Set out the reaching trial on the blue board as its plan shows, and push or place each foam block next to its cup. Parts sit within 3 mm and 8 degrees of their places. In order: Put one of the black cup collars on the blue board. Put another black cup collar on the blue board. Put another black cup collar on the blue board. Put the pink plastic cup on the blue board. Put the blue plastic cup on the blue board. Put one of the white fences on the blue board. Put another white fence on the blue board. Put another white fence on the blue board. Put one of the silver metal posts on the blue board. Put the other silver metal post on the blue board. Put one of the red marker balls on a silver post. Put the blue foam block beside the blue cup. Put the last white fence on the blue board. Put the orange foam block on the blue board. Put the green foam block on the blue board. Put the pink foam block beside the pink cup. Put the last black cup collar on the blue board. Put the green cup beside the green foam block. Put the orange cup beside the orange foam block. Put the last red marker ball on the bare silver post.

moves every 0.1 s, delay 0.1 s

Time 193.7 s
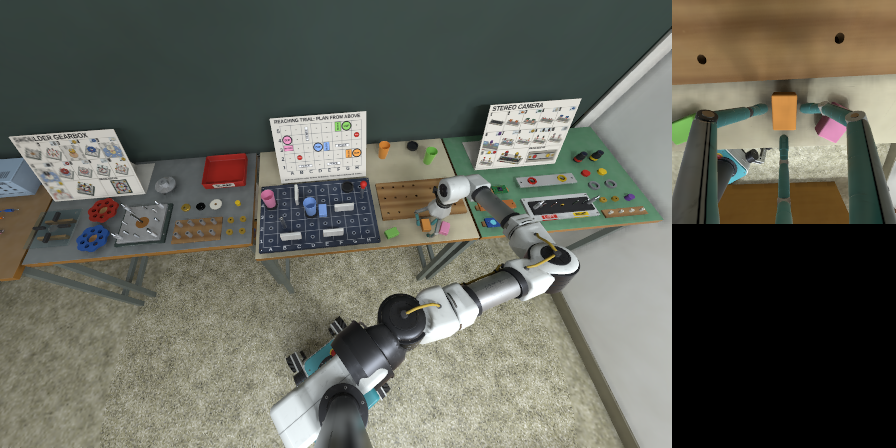C562 R599752379500600500589500454055t500466699i529517700m470517700e626650298 E464562

Rt500506499i492495498m508495498
Rt500504500i497498500m503498500
Ri497498500m504498500
Rt500501500i498498500
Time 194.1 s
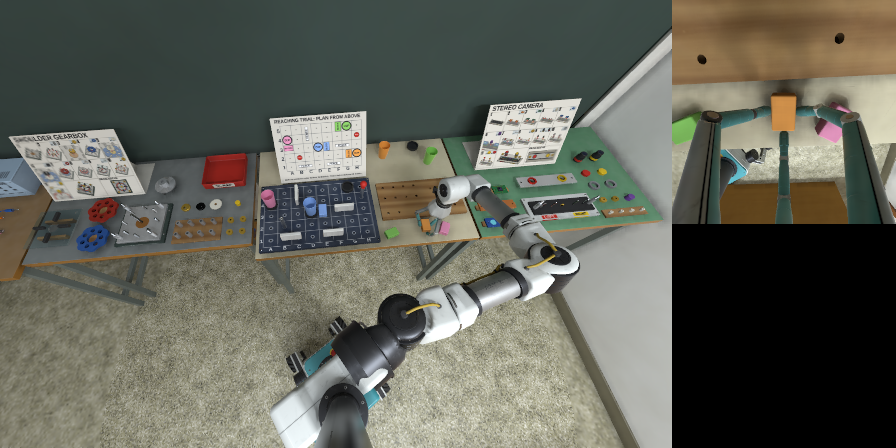C562 R599752379500600500589500454039t500473699i522513699m479512699e626650298 E464562

Rt500505498i492494497m506496498
Rt500509497i487491495m511493496
hold
Rt500509498m508496498
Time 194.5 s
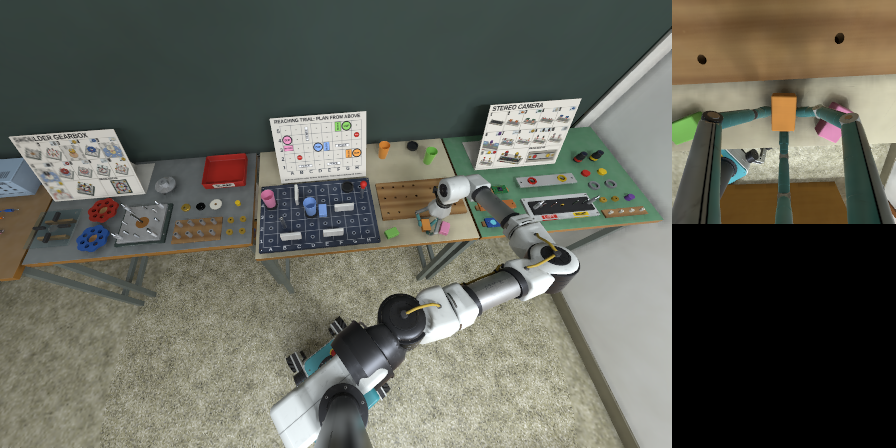C562 R599752379500600500589500454035t500474699i520513699m481510698e626650298 E464562

R500494499i489491497
R499489499
R495479499i490490497
R488472499e500500500
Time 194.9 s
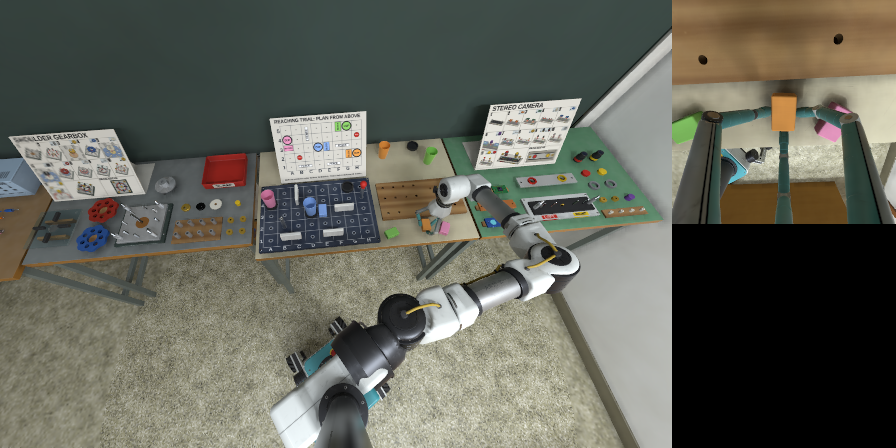C562 R599751379500600500589500454034t500474699i520513699m482510698e626650298 E464562

R472472500500499500500e498502506
R455477502e495504515
R440485503t500507498i491491497m505498498e490504527
R432491504500499500500t500506499i493492498m503499499e486505535
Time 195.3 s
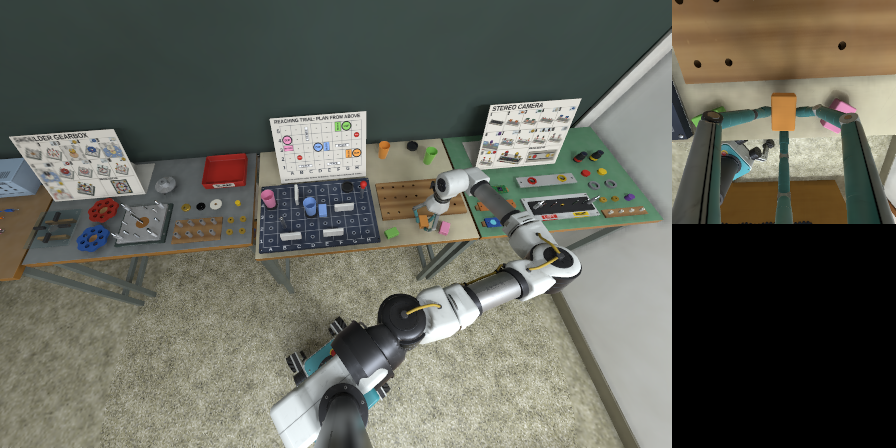C562 R592743379500600500589500455034t500474699i521513699m482510698e625650298 E464562

R427495504i493492497m504498499e484506538
R426496504500499500500t500508498i491491496m505497498e481507541
R426496504500499500500t500509498i489491496m507497498
R427496504t500510497i489490496m507496498
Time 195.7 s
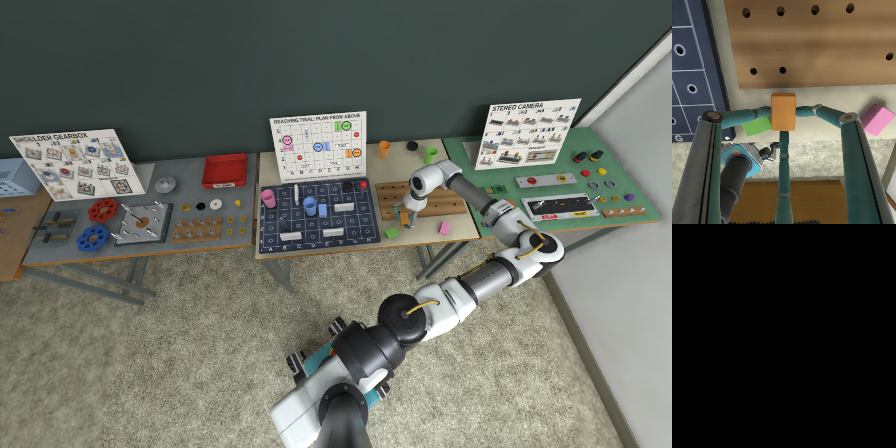C562 R570741381500600500590500456035t500473699i521512699m482511698e621651309 E464562

R427496504500498500500
R427496503
R429496503t500509498
R432496503
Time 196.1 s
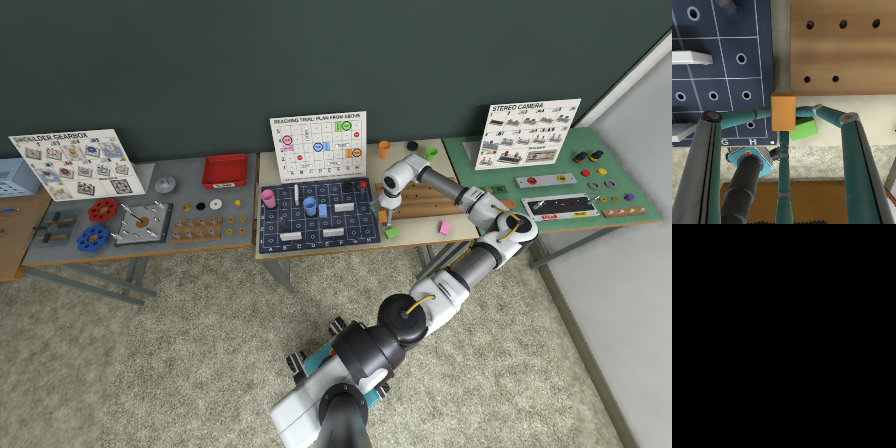C562 R547741383500600500590500457034t500474698i521512699m482511698e612654324 E464562

R439497502500499501500
R448499501
R461505501
R473511500
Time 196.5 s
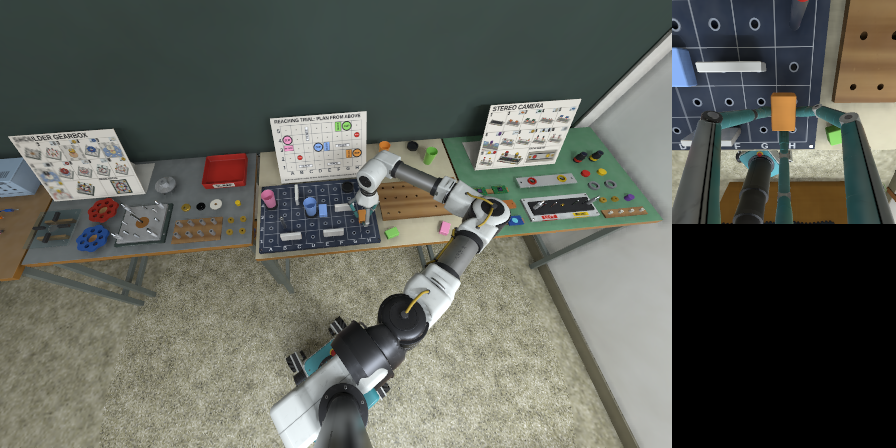C562 R527740384500600499591500458034t500474698i521512699m483510698e601656337 E464562

R485514499
R493513499
R498507499501500500500
hold
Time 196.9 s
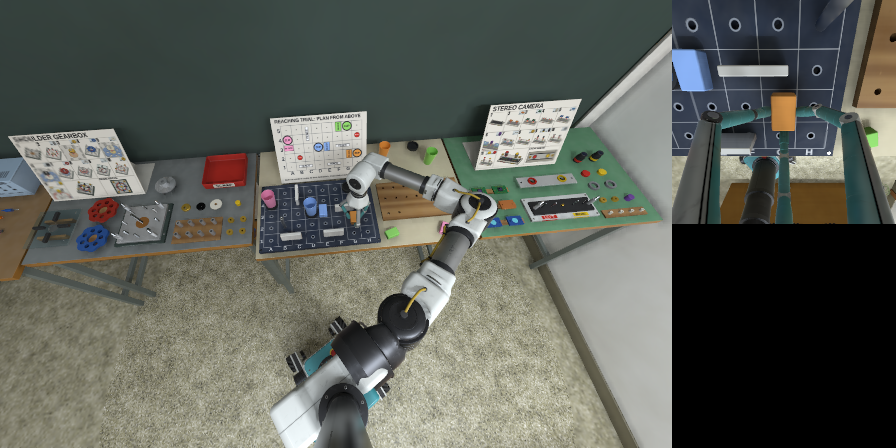C562 R520744384500600499591500458034t500474698i521512699m483510698e597658341 E464562

hold
hold
Ri489489496m506497499
hold
